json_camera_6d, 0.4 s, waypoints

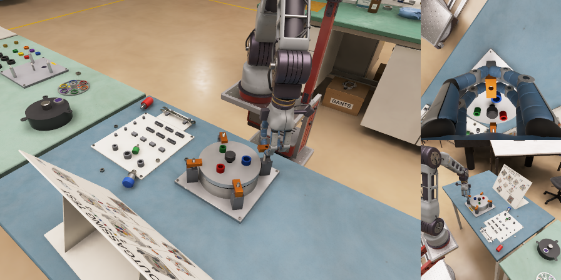R 179 20 833, -3 76 65, 13 65 -75, 0, tips 18 -9 142, 18 4 140, -18 15 146, -18 -15 146. Base. Camera 665, 2 -77 -64
{"arm": {"position": [0.179, 0.020, 0.833], "rotation": [0.990, -0.062, 0.124, 0.135, 0.649, -0.749], "gripper": 0.000, "thumb": [0.018, -0.009, 0.142], "index": [0.018, 0.004, 0.140], "middle": [-0.018, 0.015, 0.146], "ring": [-0.018, -0.015, 0.146]}, "base": [0.000, 0.000, 0.000]}

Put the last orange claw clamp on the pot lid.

{"arm": {"position": [0.178, 0.025, 0.838], "rotation": [0.988, -0.113, 0.104, 0.152, 0.654, -0.741], "gripper": 0.000, "thumb": [0.018, -0.001, 0.137], "index": [0.018, -0.007, 0.134], "middle": [-0.018, -0.010, 0.133], "ring": [-0.018, 0.010, 0.133]}, "base": [0.000, 0.000, 0.000]}
